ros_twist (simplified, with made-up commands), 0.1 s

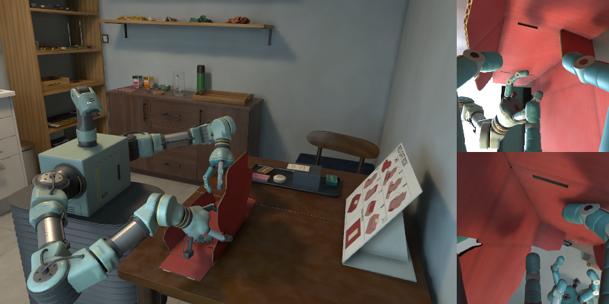R 553 -116 43, 47 66 -58, -81 59 2, 70, tips 0 -44 147, 35 21 146, -38 22 146. L 496 77 85, 15 -60 -79, 75 59 -30, 68, tips 0 41 144, 36 -21 144, -37 -21 144. Base. Camera 793 -962 620, -24 91 -34, 96 27 4

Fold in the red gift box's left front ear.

right_twist: {linear: {x: 0.000, y: 0.000, z: 0.000}, angular: {x: 0.00, y: 0.00, z: 0.00}}
right_gripper: {position: 0.096}
right_thumb: {thumb_x: 0.000, thumb_y: 0.000, thumb_z: 0.000}
right_index: {index_x: 0.014, index_y: 0.005, index_z: 0.000}
right_middle: {middle_x: 0.000, middle_y: 0.000, middle_z: 0.000}
left_twist: {linear: {x: -0.157, y: 0.072, z: 0.011}, angular: {x: -0.01, y: -0.02, z: 0.10}}
left_gripper: {position: 0.067}
left_thumb: {thumb_x: 0.000, thumb_y: 0.000, thumb_z: 0.000}
left_index: {index_x: 0.000, index_y: 0.000, index_z: 0.000}
left_middle: {middle_x: 0.000, middle_y: 0.000, middle_z: 0.000}
cmd_vel: {linear: {x: 0.000, y: 0.000}, angular: {z: 0.00}}
